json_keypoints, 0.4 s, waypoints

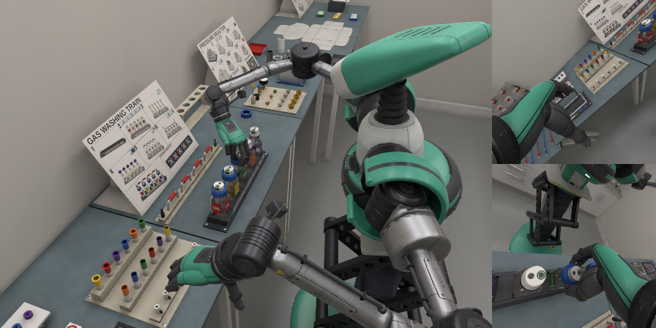R 456 -182 128, -1 0 -100, -73 68 1, 41, tips 14 19 124, 24 75 125, 5 76 125, -10 42 57, -22 41 52. L 378 433 298, -1 0 -100, -94 34 1, 96, tips 15 12 123, 21 -106 124, 4 -106 125, -13 -107 122, -28 -104 102. Base. Camera 231 827 908, 15 -77 -62, -98 -18 -2
{"right": {"points": [457.1, -182.3, 247.9, 478.3, -202.9, 127.7, 434.0, -161.3, 128.2], "thumb": [14.2, 19.3, 124.2], "index": [23.9, 74.6, 125.1], "middle": [5.5, 75.5, 125.1], "ring": [-10.1, 41.6, 56.9], "little": [-21.6, 41.4, 51.6]}, "left": {"points": [378.7, 433.2, 418.5, 323.1, 452.4, 298.9, 432.2, 413.1, 298.1], "thumb": [15.1, 12.0, 123.1], "index": [21.1, -105.7, 124.2], "middle": [4.0, -106.3, 125.3], "ring": [-12.5, -106.8, 121.6], "little": [-28.1, -104.4, 102.2]}, "base": [0.0, 0.0, 0.000]}

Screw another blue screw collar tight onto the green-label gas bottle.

{"right": {"points": [455.8, -183.7, 247.6, 453.8, -206.1, 127.5, 455.6, -160.4, 127.7], "thumb": [17.2, 50.2, 115.0], "index": [21.8, 58.1, 121.4], "middle": [6.1, 59.1, 119.9], "ring": [-10.5, 41.9, 56.6], "little": [-21.0, 40.8, 52.0]}, "left": {"points": [378.8, 433.2, 418.4, 323.2, 452.5, 298.8, 432.4, 413.2, 298.0]}}
